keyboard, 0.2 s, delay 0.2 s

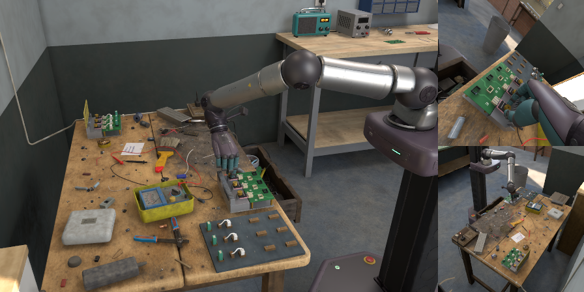R 30 655 1085, 0 100 0, 37 0 -93, 2, tips 15 36 124, 16 60 126, 7 45 70, -10 42 62, -22 41 56. Base. Camera 714, 0 46 89, 100 1 0

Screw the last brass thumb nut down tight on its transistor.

> z7 thumb -1 -3 0 index 1 3 0
